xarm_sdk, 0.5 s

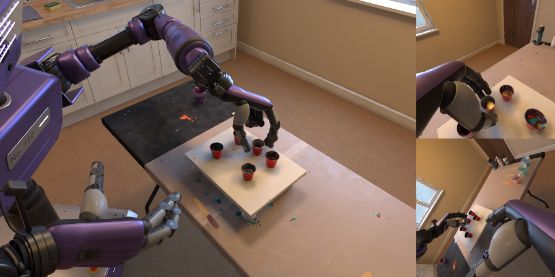R 649 -252 1058, -1 96 -26, 91 -10 -41, 168, tips 26 -19 216, 37 182 218, 7 183 219, -22 184 213, -49 181 180. L 970 129 874, 18 -37 -91, -90 -43 -1, 60, tips 26 -39 218, 42 -125 220, 11 -125 220, -17 -71 114, -37 -69 103. Camera 869 -696 1617, -7 75 -66, 100 9 -1
right.set_servo_cartesian([649.1, -251.6, 1058.4, -122.6, -60.8, 29.9])
right.set_gripper_position(850)
right.move_thumb(26.2, -18.5, 216.2)
right.move_index(36.9, 182.4, 218.3)
right.move_middle(6.9, 183.1, 219.3)
right.move_ring(-21.9, 183.8, 212.8)
right.move_little(-49.1, 180.7, 180.0)
left.set_servo_cartesian([970.3, 128.9, 873.6, -179.5, -24.1, -65.0])
left.set_gripper_position(305)
left.move_thumb(26.3, -38.7, 217.9)
left.move_index(41.8, -124.8, 219.6)
left.move_middle(11.1, -125.5, 219.7)
left.move_ring(-17.1, -70.9, 114.1)
left.move_little(-37.3, -68.7, 102.9)

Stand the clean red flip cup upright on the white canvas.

right.set_servo_cartesian([648.8, -251.6, 1058.6, -122.7, -60.9, 30.0])
left.set_servo_cartesian([945.5, 136.0, 954.0, -179.5, -24.0, -65.0])
left.set_gripper_position(324)
left.move_thumb(26.6, -36.9, 217.8)
left.move_index(41.8, -127.0, 219.6)
left.move_middle(11.1, -126.9, 219.7)
left.move_ring(-17.1, -70.1, 115.7)
left.move_little(-37.3, -68.4, 104.6)
